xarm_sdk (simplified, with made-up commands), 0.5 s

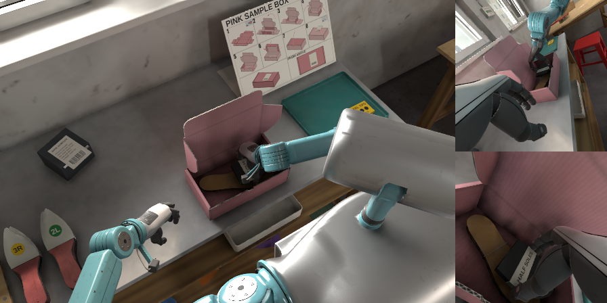R 489 -42 836, 0 0 -100, 99 -10 0, 74, tips 14 2 125, 21 91 126, 4 91 126. L 389 267 935, 2 -19 -98, -56 81 -17, 40, tips 15 -19 124, 21 -74 125, 4 -75 125. Base. Camera -69 365 1931, 49 -29 -82, -51 -86 0
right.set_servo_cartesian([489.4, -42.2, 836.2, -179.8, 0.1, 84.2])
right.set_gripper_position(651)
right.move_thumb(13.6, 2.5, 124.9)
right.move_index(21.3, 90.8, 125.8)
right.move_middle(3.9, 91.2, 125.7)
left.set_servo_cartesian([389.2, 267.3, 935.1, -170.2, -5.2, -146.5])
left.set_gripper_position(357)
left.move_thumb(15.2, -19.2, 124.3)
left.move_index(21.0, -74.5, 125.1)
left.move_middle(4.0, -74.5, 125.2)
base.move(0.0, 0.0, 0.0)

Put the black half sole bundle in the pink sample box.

right.set_servo_cartesian([489.0, -42.4, 814.4, -179.9, 0.0, 84.2])
right.set_gripper_position(519)
right.move_thumb(15.6, 20.5, 124.9)
right.move_index(20.2, 77.4, 125.9)
right.move_middle(4.0, 85.7, 125.5)
left.set_servo_cartesian([389.3, 267.4, 935.1, -170.2, -5.2, -146.5])
left.set_gripper_position(356)
left.move_thumb(14.9, -18.9, 124.3)
left.move_index(21.0, -74.8, 125.1)
left.move_middle(4.0, -74.7, 125.3)
